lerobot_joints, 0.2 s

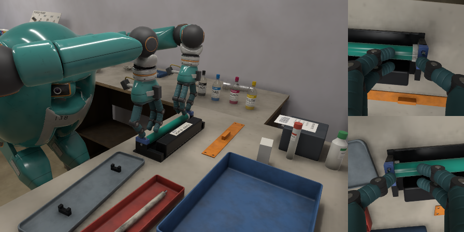R joints 122 52 -69 95 -82 94 162, 527 -55 67, 2 7 -100, 1 100 7, 29, tips 0 -23 144, 12 23 147, -12 23 147. L joints 122 68 -74 101 103 -90 -29, 529 154 67, 1 -7 -100, 1 100 -7, 29, tips 0 23 144, 12 -23 147, -12 -24 147. Torso joints 310. Camera 910 -567 379, -47 79 -39, 85 52 5
{"right_j1.pos": 122.2, "right_j2.pos": 51.7, "right_j3.pos": -69.2, "right_j4.pos": 94.9, "right_j5.pos": -81.7, "right_j6.pos": 93.6, "right_j7.pos": 162.2, "right_grip.pos": 23, "right_thumb_x.pos": 0.0, "right_thumb_y.pos": -22.7, "right_thumb_z.pos": 143.6, "right_index_x.pos": 11.5, "right_index_y.pos": 23.0, "right_index_z.pos": 146.9, "right_middle_x.pos": -11.5, "right_middle_y.pos": 23.4, "right_middle_z.pos": 146.8, "left_j1.pos": 122.1, "left_j2.pos": 67.8, "left_j3.pos": -73.7, "left_j4.pos": 100.6, "left_j5.pos": 103.2, "left_j6.pos": -90.1, "left_j7.pos": -29.4, "left_grip.pos": 23, "left_thumb_x.pos": 0.0, "left_thumb_y.pos": 22.8, "left_thumb_z.pos": 143.7, "left_index_x.pos": 11.5, "left_index_y.pos": -23.3, "left_index_z.pos": 146.9, "left_middle_x.pos": -11.5, "left_middle_y.pos": -23.7, "left_middle_z.pos": 146.9, "t1.pos": 309.9}

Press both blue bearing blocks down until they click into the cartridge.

{"right_j1.pos": 121.8, "right_j2.pos": 52.0, "right_j3.pos": -68.9, "right_j4.pos": 95.1, "right_j5.pos": -81.1, "right_j6.pos": 93.1, "right_j7.pos": 162.0, "right_grip.pos": 24, "right_thumb_x.pos": 0.0, "right_thumb_y.pos": -24.9, "right_thumb_z.pos": 146.7, "right_index_x.pos": 11.5, "right_index_y.pos": 22.9, "right_index_z.pos": 147.0, "right_middle_x.pos": -11.5, "right_middle_y.pos": 23.5, "right_middle_z.pos": 146.8, "left_j1.pos": 121.6, "left_j2.pos": 67.9, "left_j3.pos": -73.4, "left_j4.pos": 100.3, "left_j5.pos": 104.0, "left_j6.pos": -89.7, "left_j7.pos": -29.9, "left_grip.pos": 25, "left_thumb_x.pos": 0.0, "left_thumb_y.pos": 25.8, "left_thumb_z.pos": 146.7, "left_index_x.pos": 11.5, "left_index_y.pos": -22.9, "left_index_z.pos": 146.8, "left_middle_x.pos": -11.5, "left_middle_y.pos": -23.5, "left_middle_z.pos": 146.9, "t1.pos": 308.9}
